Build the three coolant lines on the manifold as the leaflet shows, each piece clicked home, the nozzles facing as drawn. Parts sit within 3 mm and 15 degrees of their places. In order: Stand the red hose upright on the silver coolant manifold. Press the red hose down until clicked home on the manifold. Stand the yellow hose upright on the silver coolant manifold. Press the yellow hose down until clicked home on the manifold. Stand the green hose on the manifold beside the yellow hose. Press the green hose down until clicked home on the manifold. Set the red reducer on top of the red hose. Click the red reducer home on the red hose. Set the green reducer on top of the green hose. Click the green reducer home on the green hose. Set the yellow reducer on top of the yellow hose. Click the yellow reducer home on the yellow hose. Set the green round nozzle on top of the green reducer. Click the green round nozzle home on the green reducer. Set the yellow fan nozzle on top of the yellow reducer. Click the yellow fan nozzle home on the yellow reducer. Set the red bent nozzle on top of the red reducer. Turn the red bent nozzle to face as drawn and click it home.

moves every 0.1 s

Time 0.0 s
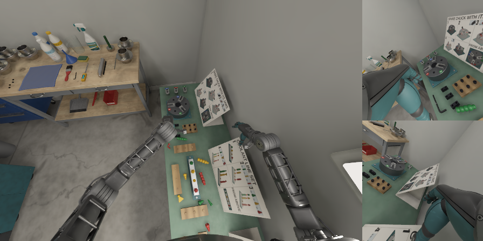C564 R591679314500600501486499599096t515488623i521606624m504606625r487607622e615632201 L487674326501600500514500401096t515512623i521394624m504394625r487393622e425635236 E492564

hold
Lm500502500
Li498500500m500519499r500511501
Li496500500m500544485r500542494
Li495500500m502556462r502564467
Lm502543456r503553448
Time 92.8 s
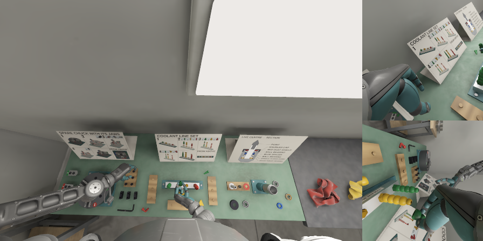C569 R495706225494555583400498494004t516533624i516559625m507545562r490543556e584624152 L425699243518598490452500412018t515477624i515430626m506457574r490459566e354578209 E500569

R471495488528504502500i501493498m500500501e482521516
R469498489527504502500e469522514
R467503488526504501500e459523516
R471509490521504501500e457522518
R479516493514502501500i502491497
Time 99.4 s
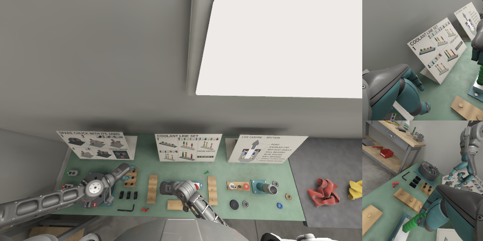C569 R477711220500600500400500500001t515536624i516560626m506544570r490540562e563637164 L424698243518598490452500412018t515477624i515430626m506457574r490459566e354578209 E500569

Rt502516494i503482493m500500497r500500497
Rt502513496i501485495m500500497r500500497
R500501500m500500497
R501504500m500500497r500501497e505503506
R502508501m500500497e509504509
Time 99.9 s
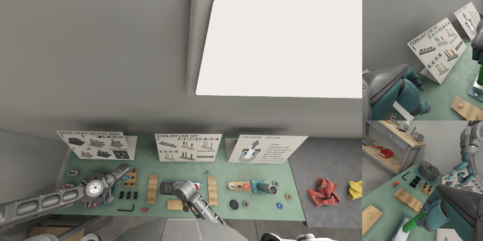C569 R477711220500600500400500500002t516534624i516559626m506544566r490541558e564638164 L424698242518598490452500412018t515477624i515430626m506457574r490459566e354578209 E500569

R503510501t502517494i503484494e510505511
R504513500t502520493i504480492m500501498r500501499e509505511
R505516500t501523491i504478490e510505511
R506518500t501526490i504475489r500502499e508505511
Rt501529488i503473487
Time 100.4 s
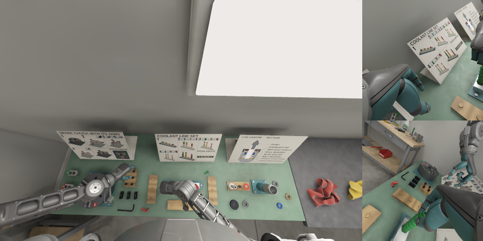C569 R477712221498600501400498501002t519534624i519558625m506545563r490543556e568640169 L424699243518598490452500412018t515477624i515430626m506457574r490459566e354578209 E500569

Rt500530486i502471485
hold
hold
R505512501i505471486e503503506
R504507500e505503507
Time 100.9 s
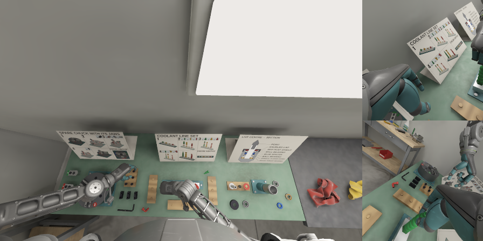C569 R477712220498600500400498501002t516535624i517558625m506545563r490544556e569640169 L424699242518598490452500412018t515477624i515430626m506457574r490459566e354578209 E500569

R503502501e506503507
R502497501e505502506
R501497501e503501504
R500497501t503529487
Ri506469484
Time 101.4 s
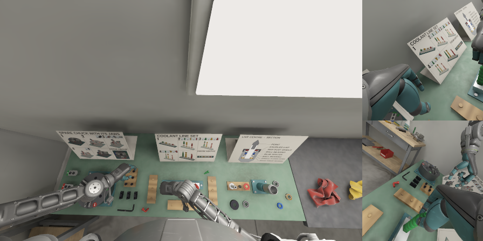C569 R477711220500600500400500500002t516535624i516559626m506545563r490544556e571640172 L424698243518598490452500412018t515477624i515430626m506457574r490459566e354577209 E500569

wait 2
R500499501t501515495i503484494
R500501501t500501500i500500501
Rt500498500i500502500
Rt500496500i499504500
Rt500492499i499508499m500500502r500499502
R500499501t499492500i498509499m500497504r500499505
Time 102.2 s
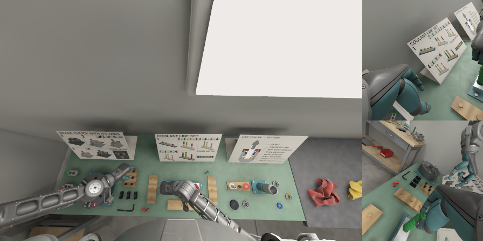C569 R477712220500600500400500500011t516529624i516565625m506545564r490543557e571641172 L424698243518598490452500412018t515477624i515430626m506457574r490459566e354578209 E500569

R500489500t499495500i499507499m500499507r500499505
R500477500500501500500i499502500m500500504r500499505
R503468498498506501500i500499500m500501506r500499505
R508467496497512502500m500500505r500499504
R516477492496519503500r500499504
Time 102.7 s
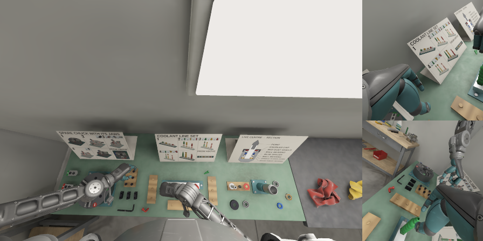C569 R479699219498600498401498511016t515525624i515569625m507543573r490541564e572638166 L424698243518598490452500412018t515477624i515430626m506457574r490459566e354578209 E500569

R523490489495524504500r500499502e511471459
R526504487495527505500i500499500
R526512486495527505500
R524518487496527506500
R523520489497527506500
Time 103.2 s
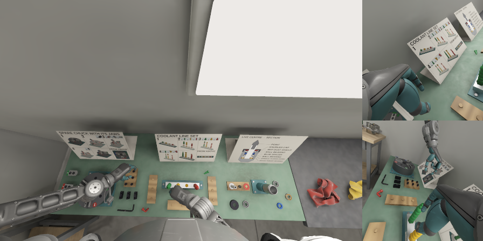C569 R491703213486599493417492555015t515525624i515569625m507543574r490540566e577623148 L424698243518598490452500412018t515477624i515430626m506457574r490459566e354578209 E500569

R521522489498527507500
R520523489498527507500
R519525489499527507500
R519526490499527507500
R518528490500527507500
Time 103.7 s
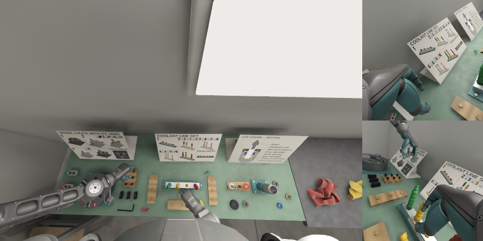C569 R500715208471596500452486586015t515525624i515569625m507543574r490540566e574613139 L424698243518598490452500412018t515477624i515430626m506457574r490459566e354578209 E500569

R518529490501527507500
R517533489502527507500
R516535490502526506500
R512534493502521505500
R507528496502515503500
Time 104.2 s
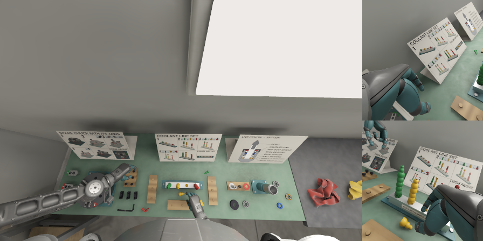C569 R507731204464592516493480598015t515525624i515569625m507543574r490540566e567617141 L424698243518598490452500412018t515477624i515430626m506457574r490459566e354578209 E500569

R503517499
R501506499500503500500
hold
R500500500500500500500
R500500501
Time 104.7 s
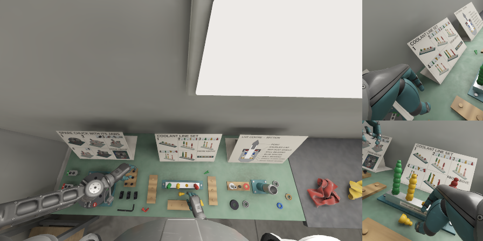C569 R508734203464591519498479598015t515525624i515569625m507543574r490540566e565619143 L424698243518598490452500412018t515477624i515430626m506457574r490459566e354578209 E500569

R495503501t500502500i501497500
R486507501t501512497i502488497m500501499r500500498
R479512502t500505499i500495499m500501500r499500500
R479515502t501515496i502487496m500500498r500500498
R484516502500501500500t500499501i500501501m500500501r500500501
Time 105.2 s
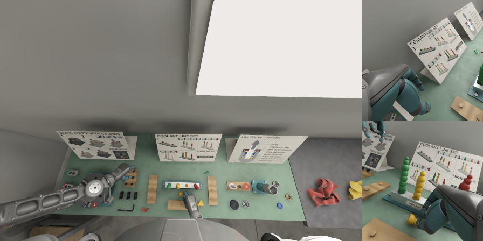C569 R500739204464591519498479598000t516536622i517557623m507544572r490540565e560623146 L424698243518598490452500412018t515477624i515430626m506457574r490459566e354578209 E500569

R489516502t499493502i499507502
R494515502i498510503
R497514503
R499511503
hold
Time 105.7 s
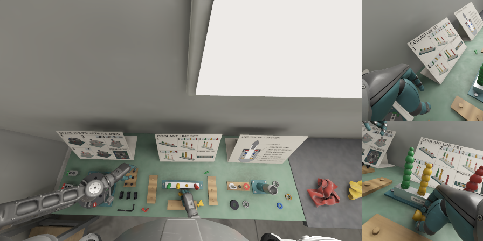C569 R498745206464591519498479598012t515528624i515566625m507544574r490540566e556629152 L424698243518598490452500412018t515477624i515430626m506457574r490459566e354578209 E500569

hold
R500502500
hold
Rt499498501
Rt499503501i500495500
hold
Rt499504500i500495500
Rt499505500i500494500
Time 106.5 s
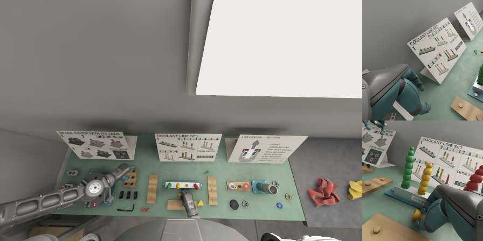C569 R498745205464591519498480598006t516531625i515562626m507544574r490540566e556629152 L424698243518598490452500412018t515477624i515430626m506457574r490459566e354578209 E500569

Rt499502500i500498500
Rt499506498i501493498
Rt500512496i502488495m500500497r500500497
Rt501517494i503483493
Rm500500497r500500497
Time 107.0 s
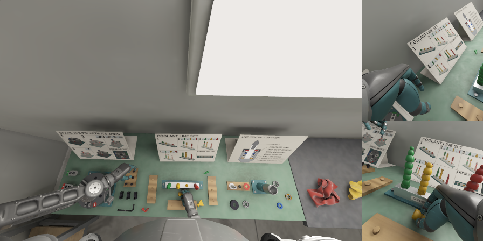C569 R498745205464591519498479598003t516533624i516559625m507544572r490540564e556629152 L424698243518598490452500412018t515477624i515430626m506457574r490459566e354578209 E500569

Rm500500497r500500497
Rm500500497
Rm500500497r500500497
hold
Rm500500497r500501497
Re506503504
Re513506507
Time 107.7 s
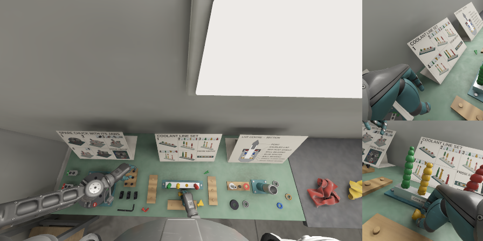C569 R498745206464591519499479598003t516533624i516559625m507544566r490541558e556630153 L424698243518598490452500412018t515477624i515430626m506457574r490459566e354578209 E500569

Rm500500497r500501498e517507509
Re518508510
Re518508512
Rt500514496i502487496m500501499r500501499e518509514
Rt500516495i502485495e517509516
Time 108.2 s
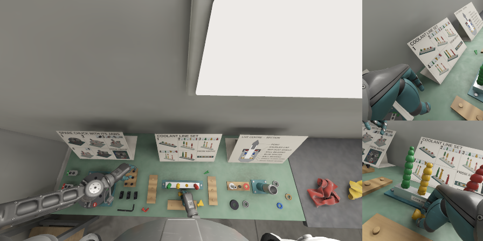C569 R498745205464591519499479598003t516534624i516560625m507545563r490543556e565633158 L424698243518598490452500412018t515477624i515430626m506457574r490459566e354578209 E500569

Rt500514496i502487496e517509517
R499501501t501515495i503484494e516509518
R499500501t501516495e515509518
R499492500500497496500e514501506
R498481499499494491500
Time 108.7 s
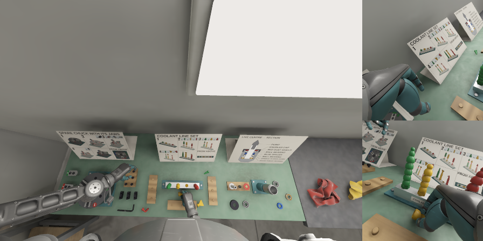C569 R498743206467593518495479598003t516534624i516560625m507545563r490543556e573637165 L424698243518598490452500412018t515477624i515430626m506457574r490459566e354578209 E500569

R496472498499490485500t500512496i501488496
R496470500500487480500t500509497i501490497
R496472503502484478500t501511496i502489496e494481473
R496475503504484477500t501513496i502487496e492485480
R496477503506484477500t501512496e494491488
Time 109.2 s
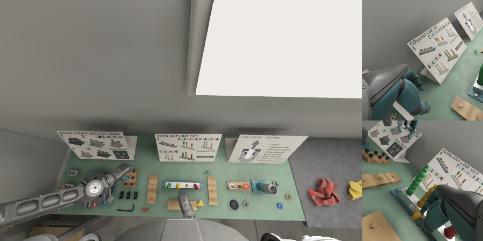C569 R497730206497599516467484593004t516534624i516560625m507545563r490543556e572628152 L425698243518598490452500412018t515477624i515430626m506457574r490459566e354578209 E500569

R495479502507484478500t500509497i501490497e495494492
R495480503508484478500i502491497e496497496
R495481503509484479500t500507498i501493497e500501502
R495482502510484480500t501507498e501503504
R497484503511483480500i501493498r500500501
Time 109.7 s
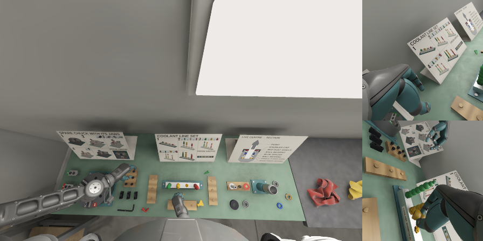C569 R496720208525591534438489578004t516533624i516560625m507545563r490543556e571627150 L424699243518598490452500412018t515477624i515430626m506457574r490459566e354578209 E500569

R497484503513483481500
R496484503514483482500
R497485503515483484500
R497486504515483485500
R498486504516483486500
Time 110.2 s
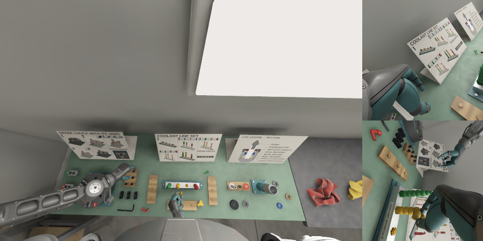C569 R495712211535569563416494554004t516533624i516560625m507545563r490543556e572627151 L424699243518598490452500412018t515477624i515430626m506457574r490459566e354578209 E500569

R498487505517483487500
R499488505518483488500
R499488507519483489500
R498489508520483490500
R498491509520483492500
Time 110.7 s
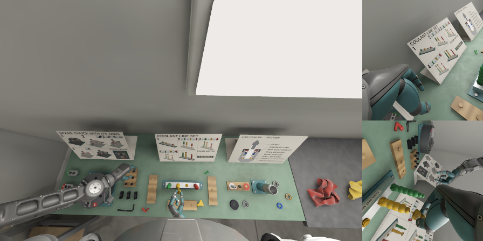C569 R493704215523538590403499525004t516533624i516560625m507545563r490543556e578630156 L424699243518598490452500412018t515477624i515430626m506457574r490459566e354578209 E500569

R498497510520483493500
R499504510519483494500
R499512509517485496500
R500516505513489498500
R500512502507493499500
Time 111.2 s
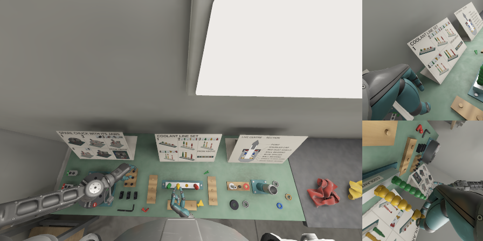C569 R492707219502509600400503502004t516533624i516560625m507545563r490543556e581637169 L424699243518598490452500412018t515477624i515430626m506457574r490459566e354578209 E500569

R500505500
hold
hold
hold
R499504499499500502500
R499508497498500503500
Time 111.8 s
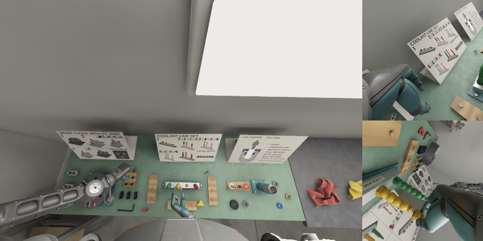C569 R492708219500509600400503500004t516533624i516560625m507545563r490543556e581638170 L424699243518598490452500412018t515477624i515430626m506457574r490459566e354578209 E500569

R499509497499500503500
R499508498
R499507500
R499507500
hold
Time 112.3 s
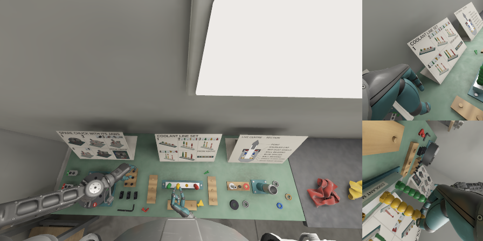C569 R492712218500510599400500500004t516533624i516560625m507545563r490543556e578639172 L424699243518598490452500412018t515477624i515430626m506457574r490459566e354578209 E500569

R500502500
Rt502508498i501491497
Rt502509498i501490497
Rt503511497i502488496
Rt503514496i502486495r500500499e499499495
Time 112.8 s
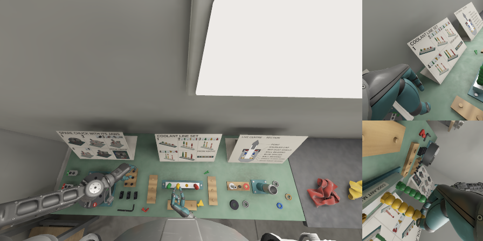C569 R492713218500510600400500500004t515533624i516560625m507545563r490543556e578639172 L424699243518598490452500412018t515477624i515430626m506457574r490459566e354578209 E500569

Rt504516495i503484494e495495486
Re490492479
Re487490477
R501501500e486490478
Re485490479
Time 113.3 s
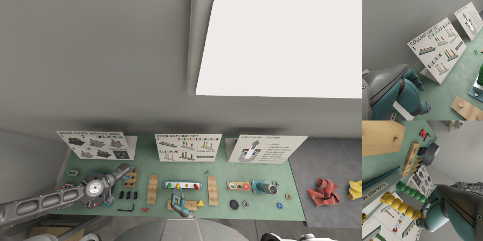C569 R492712218500510600400500500003t516534624i516560625m507545563r490543556e573636163 L424699243518598490452500412018t515477624i515430626m506457574r490459566e354578209 E500569

Re484490480
Re482490481
Re480490482
R501502500t502511496i501489496e481491485
R501502500499501499500t500503499i500497499
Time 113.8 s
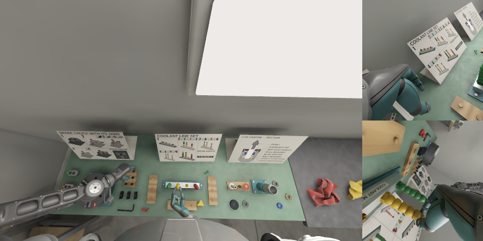C569 R492713218500510600400500500004t515534624i516560625m507545563r490543556e565631154 L424699243518598490452500412018t515477624i515430626m506457574r490459566e354578209 E500569

Rt500499500i500501500
Rt501496500i500503500
R501501500498500500500t501494500i500505500m500500501r500500501
R501499501491500500500t501493500i500507500m500501503r500498505
R501497501484500500500t500494500i500507500m500499506r500497506
